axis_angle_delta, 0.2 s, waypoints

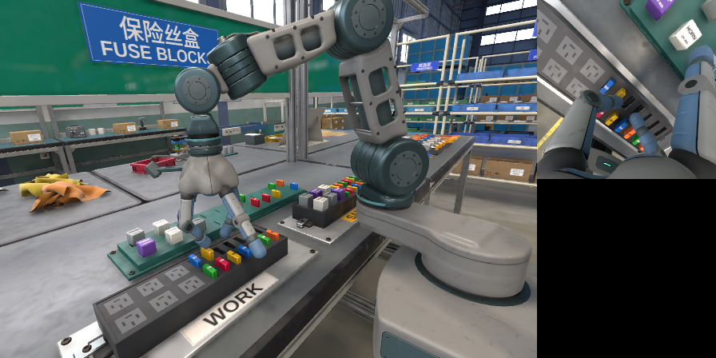R 441 235 85, 0 0 -100, -5 -100 0, 25, tips 0 -22 158, 121 0 141, 0 22 157, -121 0 141. Base. Camera 69 504 326, 62 -73 -29, -77 -64 -4

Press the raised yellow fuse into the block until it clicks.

position: 0.0 0.0 -2.0; rotation: 0.91 -0.41 0.05 0.4; gripper: 2.5; thumb: 0.0 0.0 -0.1; index: 0.2 0.0 -0.2; middle: 0.0 0.0 0.0; ring: -0.2 0.0 -0.2
base: 0.0 0.0 0.0
